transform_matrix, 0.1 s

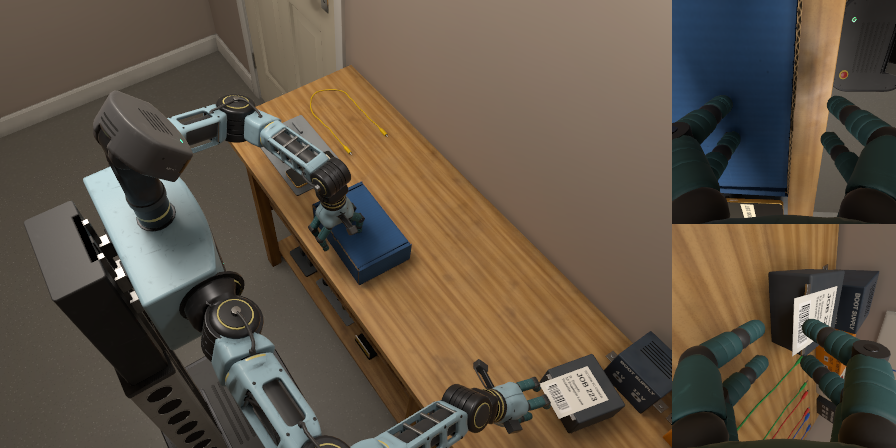R 524 -562 99, 74 -16 -65, 64 -14 76, 30, tips 18 -23 131, 19 23 131, -19 23 131, -19 -23 131. L 423 8 78, 4 0 -100, -100 2 -4, 78, tips 19 44 131, 19 -51 130, -19 -49 130, -19 43 131. Base. Camera 26 -693 1252, 28 50 -82, 85 -53 -3
right matrix: 0.215 0.636 0.741 0.524 0.977 -0.138 -0.165 -0.562 -0.002 0.759 -0.651 0.099; gripper: 0.030; thumb: 0.018 -0.023 0.131; index: 0.019 0.023 0.131; middle: -0.019 0.023 0.131; ring: -0.019 -0.023 0.131
left matrix: -0.019 -0.999 0.042 0.423 -1.000 0.019 0.001 0.008 -0.002 -0.042 -0.999 0.078; gripper: 0.078; thumb: 0.019 0.044 0.131; index: 0.019 -0.051 0.130; middle: -0.019 -0.049 0.130; ring: -0.019 0.043 0.131
base: 0.000 0.000 0.000

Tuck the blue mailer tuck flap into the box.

right matrix: 0.229 0.627 0.745 0.528 0.973 -0.145 -0.178 -0.566 -0.003 0.766 -0.643 0.091; middle: -0.019 0.023 0.132; ring: -0.019 -0.023 0.132
left matrix: -0.019 -1.000 0.024 0.421 -1.000 0.019 0.001 0.008 -0.001 -0.024 -1.000 0.086; gripper: 0.073; thumb: 0.019 0.043 0.131; index: 0.019 -0.045 0.131; middle: -0.019 -0.041 0.131; ring: -0.019 0.044 0.131
